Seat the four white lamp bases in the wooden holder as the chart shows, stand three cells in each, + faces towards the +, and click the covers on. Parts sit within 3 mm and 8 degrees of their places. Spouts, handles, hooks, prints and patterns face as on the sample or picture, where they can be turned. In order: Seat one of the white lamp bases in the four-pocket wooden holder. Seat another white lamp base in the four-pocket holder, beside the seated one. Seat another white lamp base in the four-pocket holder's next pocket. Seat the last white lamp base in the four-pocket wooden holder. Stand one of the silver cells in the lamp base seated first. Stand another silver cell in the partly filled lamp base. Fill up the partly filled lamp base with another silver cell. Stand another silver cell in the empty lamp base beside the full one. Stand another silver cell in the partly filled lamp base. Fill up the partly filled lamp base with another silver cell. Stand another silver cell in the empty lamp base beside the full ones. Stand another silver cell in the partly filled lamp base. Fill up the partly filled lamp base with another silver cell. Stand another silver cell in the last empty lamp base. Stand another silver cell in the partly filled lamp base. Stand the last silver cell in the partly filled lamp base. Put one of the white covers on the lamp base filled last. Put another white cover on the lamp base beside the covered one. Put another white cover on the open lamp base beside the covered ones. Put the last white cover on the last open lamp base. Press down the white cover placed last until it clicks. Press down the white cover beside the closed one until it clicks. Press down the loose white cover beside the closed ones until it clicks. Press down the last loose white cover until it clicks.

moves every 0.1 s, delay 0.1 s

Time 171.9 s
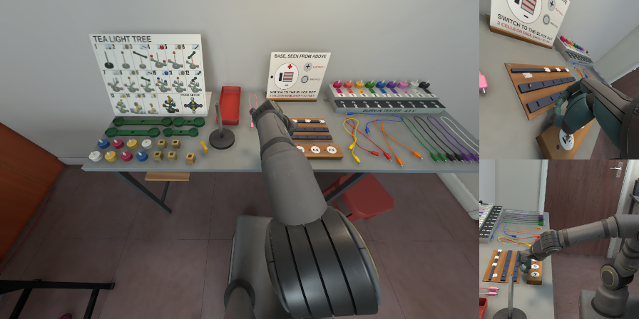C556 R540613349502599515586490550000t515533590i516544591m505538553e518550252

R509500483498458495500
R509500483498458495500
R509500483498458495500
R509500483498458495500
R508501485498460495500
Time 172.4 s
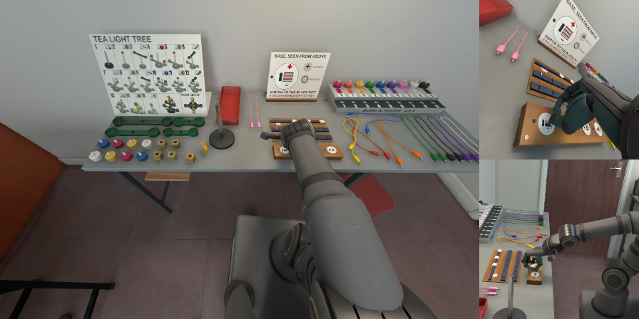C556 R543613342501599513544488589000t515533590i516544591m505538553e527551237

R507501488498467496500
R505501491498476497500
R504501495499486498500
hold
hold
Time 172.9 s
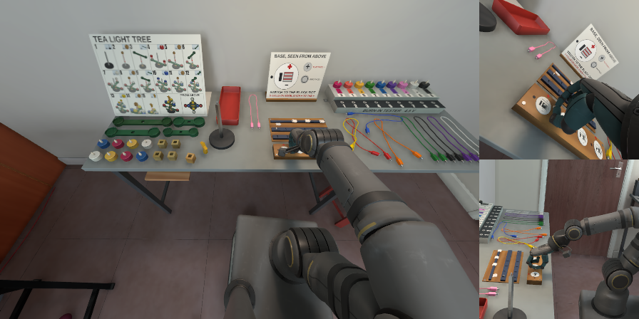C556 R545613338501599511508489599000t515533590i516544591m505538553e541552231

hold
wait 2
R499500500
R497501500
R495502500
R494503500
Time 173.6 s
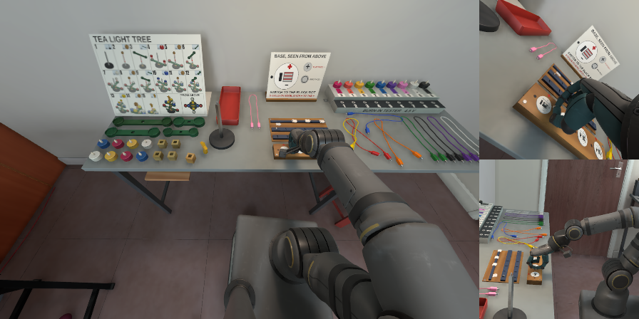C556 R545613338501599511507489599000t515533590i516544591m505538553e542552230

R494504500
R494504500500499500500
R494505500
R494505501
R496505501
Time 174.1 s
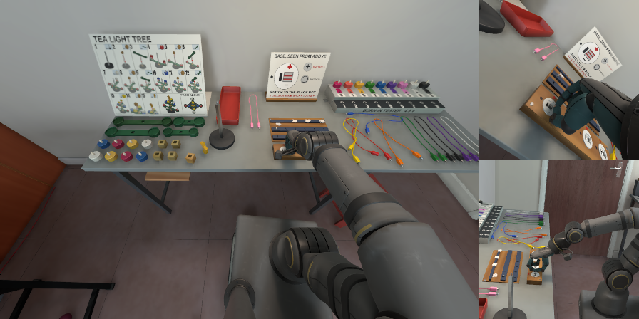C556 R542615338501599511506489599000t515533590i516544591m505538553e541552230

R498504502
R499504502
R500503502
hold
hold
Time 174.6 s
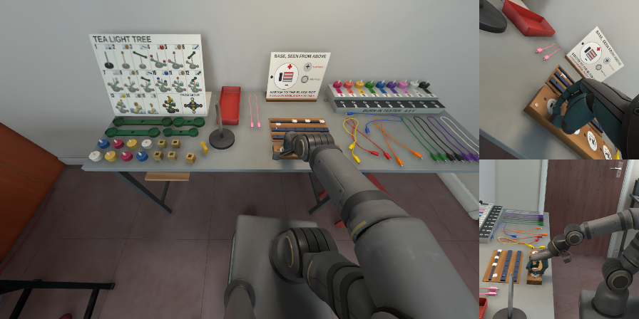C556 R541616338501599511506488599000t515533590i516544591m505538553e541552231

hold
hold
hold
Rt501503499
Rt500501499i500499499
Rt500499500i500501500
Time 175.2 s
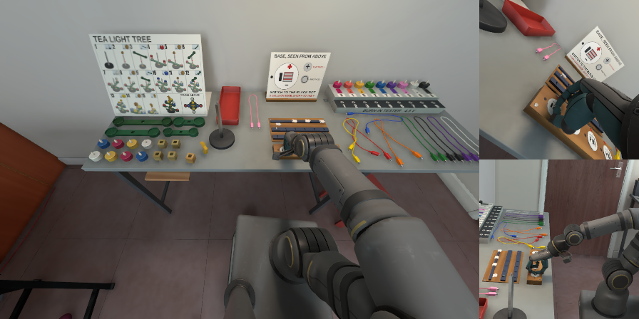C556 R541617338501599511506488599000t515533590i516544591m505538553e541552231

hold
Rt500498500i500502500
Rt500497500i500503500
Rt500496500
hold
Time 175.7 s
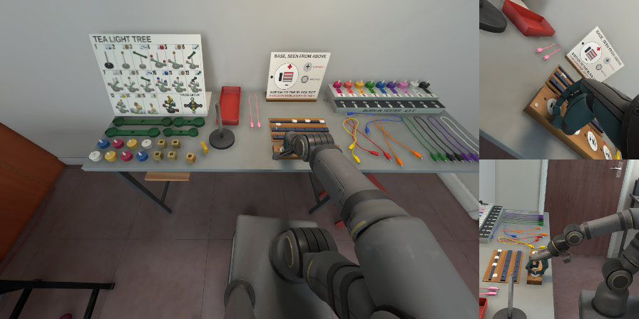C556 R541616338501599511506488599000t515531590i516547592m505538553e541552231

hold
R501498501t500498501
R500496501499501500500t500497501i500501500
R500493504499505500500
R499491508499512501500t500501500i499503500m500499503
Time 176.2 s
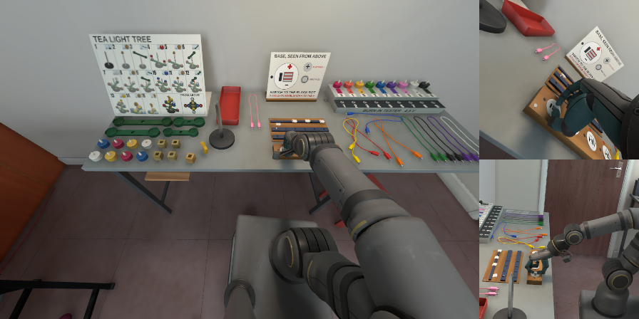C556 R541616338501599511507489599004t515527590i516549592m505538553e541552231

R498492514499522501500m500499506
R497496519499531501500m500499506
R496499522499538501500m500500505
R496502524499541502500m500500504
R496502525499542502500
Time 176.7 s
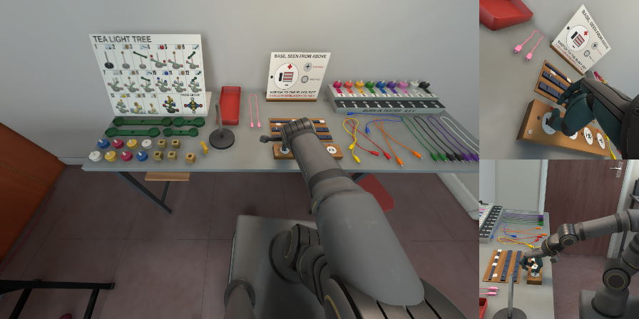C556 R540614344504600508541491591004t515528590i515551592m505536560e530550238

R496503526499542502500
R495503525499541501500
R495501523499539502500
R495498524501539502500e570501579
R496496525502540502500e571514585
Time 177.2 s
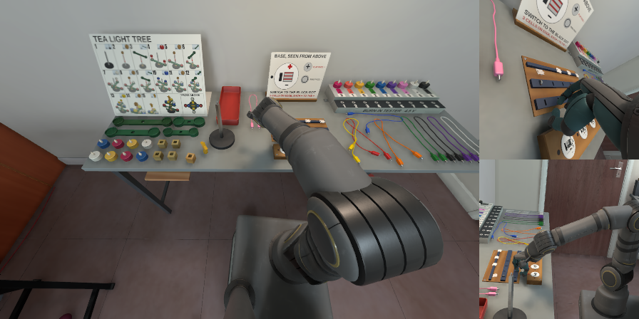C556 R539615353505600502583495556004t515528590i515551592m505536562e531547259

R497499526501541501500e553526586
R498504525499541500500e528534580
R497506520498535500500
R497505515498527499500
R498503509499518499500
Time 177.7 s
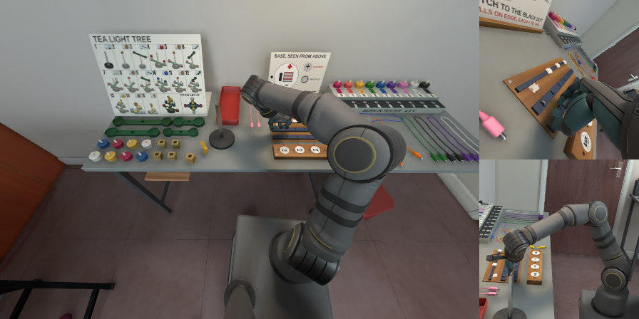C556 R537615362503600501600497507004t515528590i515552592m505536562e550555290

hold
hold
hold
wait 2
R501502503
R501504506
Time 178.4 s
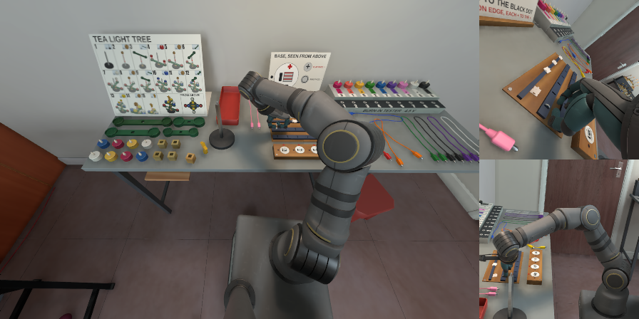C556 R537615364504600500600496495004t515528590i515552592m505536562e549559296

R501507507
R501508506
R500508505500500501500
R500507503
hold
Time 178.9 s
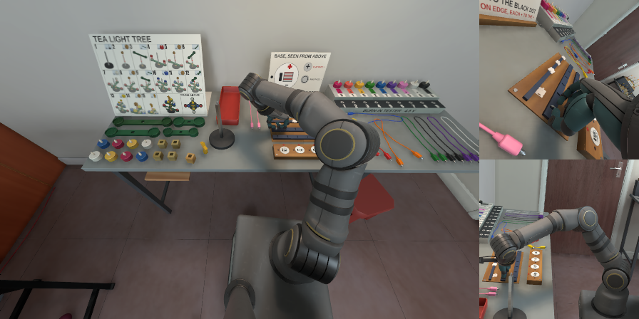C556 R537618366504600500600496495004t515528590i515552592m505536562e549561299

R501503500
R501501500
hold
hold
Rt500504500i500495500
hold
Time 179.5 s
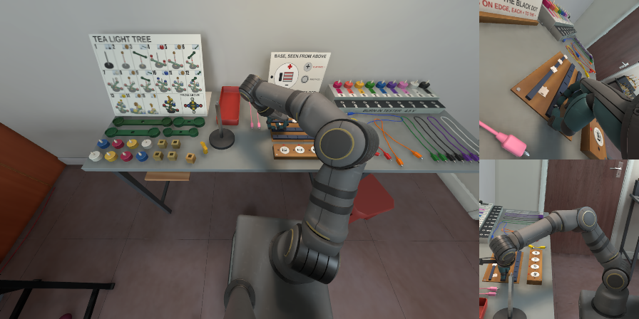C556 R537619366503600500600497495004t515528590i515552592m505536562e550561299

Ri500495500
Rt500503501i501495500
Rt500503500i501495499
Rt500501500i500499500
Rt500501498i500498498
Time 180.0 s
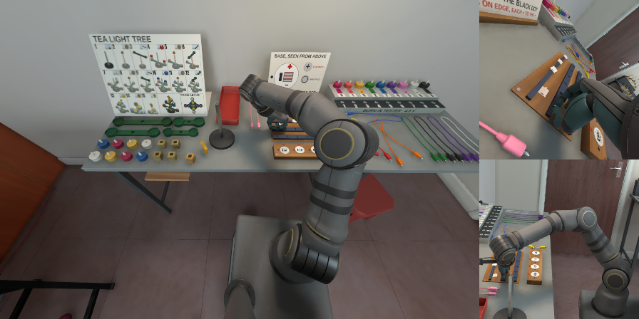C556 R537619366503600500600497495000t515532591i516545592m505536562e550561299

Rt501503497i501496497m500500498
Rm500500497
Ri501495498
Rt500503499m500500497
hold
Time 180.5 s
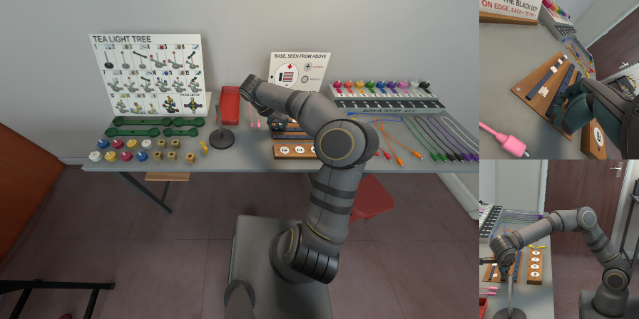C556 R537619366503600500600497495000t515533589i516544591m505537559e550561299

Rm500500497
hold
hold
R500496500m500500498
R500492500499499500500
R501484498499497500500
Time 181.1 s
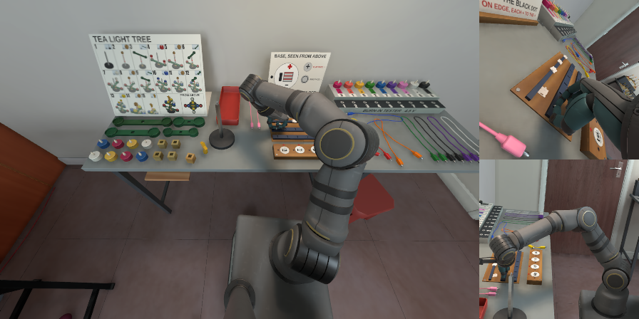C556 R537619366503600500600497495000t515533590i516544592m506537555e550561299

R502478495499492501500m500501498
R505479488498482502500
R507485481497470504500e508473453
R509492475496462505500
R509496472496459505500
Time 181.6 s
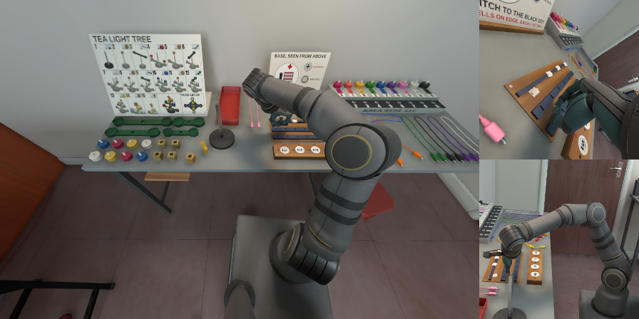C556 R538612362501600498599500516000t515532590i516544592m506538553e551556291

R508500472495460504500
R507504474495463503500e430485428
R508505477496464503500e427496438
R510501478497462504500e442504447
R510496477498460506500
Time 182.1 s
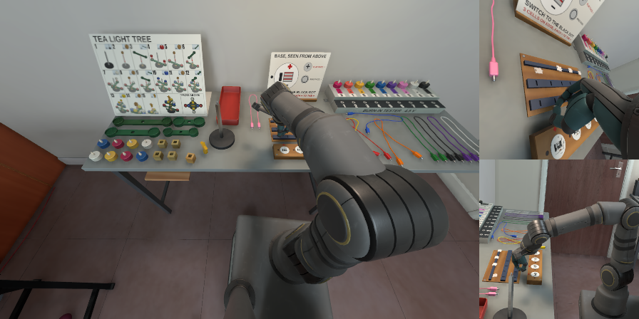C556 R541613351498599490577508564000t515532590i516544592m506538553e535546263

R510496475498458506500
R509497474497457506500
R509499473496457505500
R508499476496461505500
R506500481497469504500
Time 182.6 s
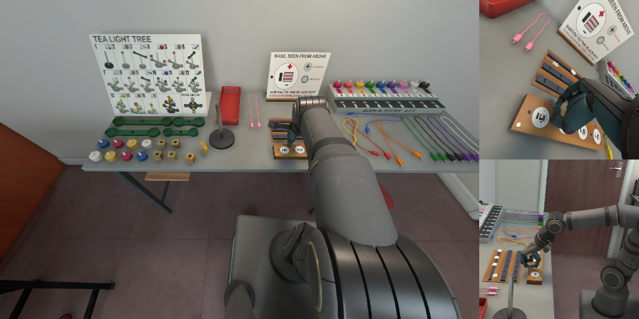C556 R544612341498599484530516594000t515532590i516544592m506538553e527548248

R505500488498479503500
R503500493
hold
hold
hold
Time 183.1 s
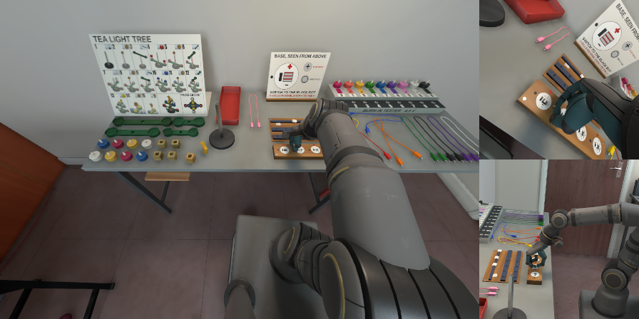C556 R545612337498598482507518598000t515532590i516544592m506538553e530548244

hold
R500500501
R499501501
R497503501
R495504501500499500500
R494505501
R494505501
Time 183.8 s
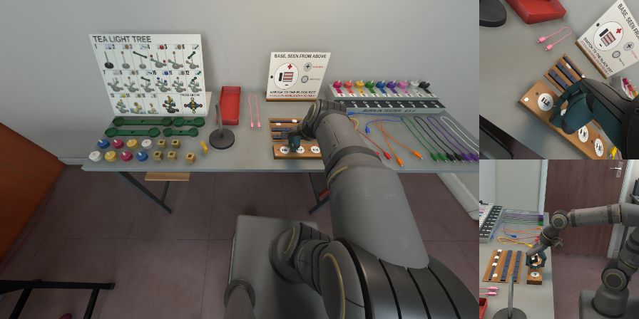C556 R544613337499598481506519598000t515532590i516544592m506538553e530548244

R494505501
R495505500
R495505500
R495505500
R497504501
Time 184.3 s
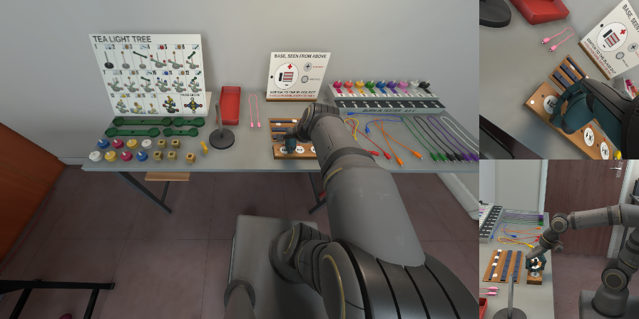C556 R542615337499598481506519598000t515532590i516544592m506538553e530548244

R498504501
R500503502
hold
R501501503
hold
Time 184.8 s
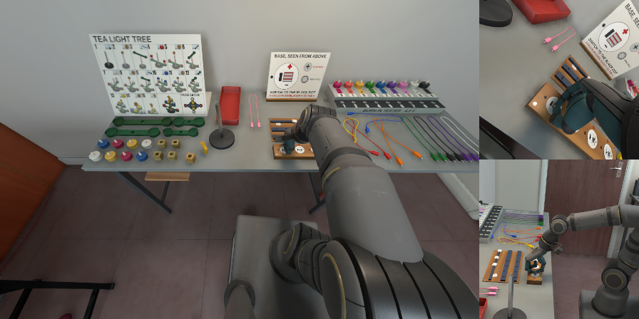C556 R541616337499598481506519598000t515532590i516544592m506538553e531548245

R500501503501500500500
R500501502503500499500t501504498
R500501501508500499500
R500502500512500499500
R501502499514500499500
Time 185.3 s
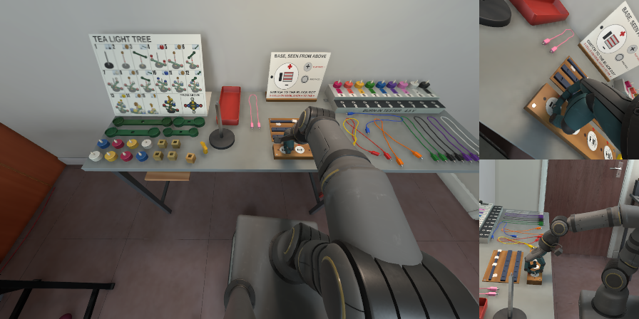C556 R541616338499599486506514599000t515532590i516544592m506538553e530548244

R501502499512500500500
hold
R501501500504500500500
hold
hold
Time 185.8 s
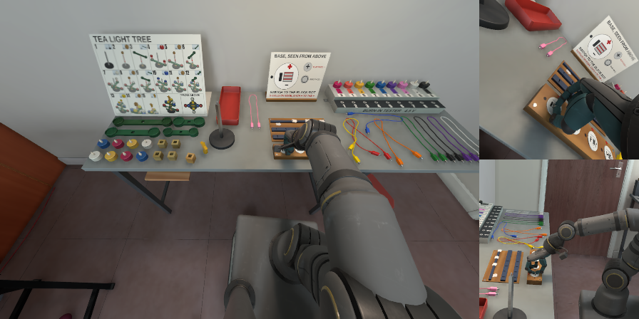C556 R541617338500600499506501600000t515532590i516544592m506538553e529550238

hold
hold
Rt501503499i500497498
Rt500501500i500499500
Rt500499500i500501500
hold
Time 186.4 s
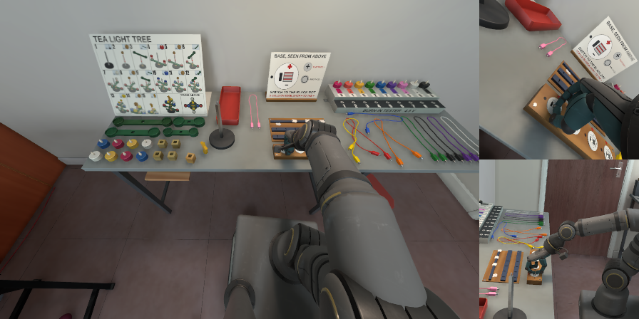C556 R541617338500600499506501600000t515532590i516544592m506538553e529550238

Rt500498500i500502500
Rt500497500i500503500
Rt500496500i500504500
Rt500496500i500504501
Ri500504501
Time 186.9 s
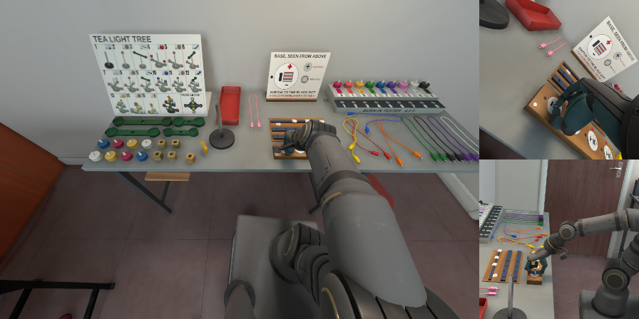C556 R541617338500600499506501600000t515529590i516546591m506538553e529550238

hold
R500499501i499504502
R500497501i499504502
R500495501499500500500t500499501
R500492502497500500500t500500501i499504502
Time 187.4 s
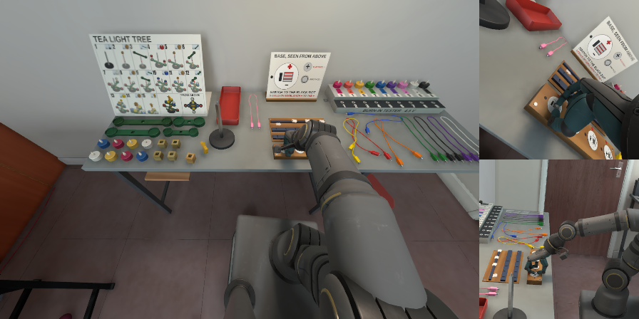C556 R541616338500600499506501600003t515527590i516548591m506538553e529550237

R501491501494500500500t500501500i499503500m500499502
R501493496t500502500i500500499m500500505
R501497491496500501500m500500505
R500501491m500500505
R500504494m500500504
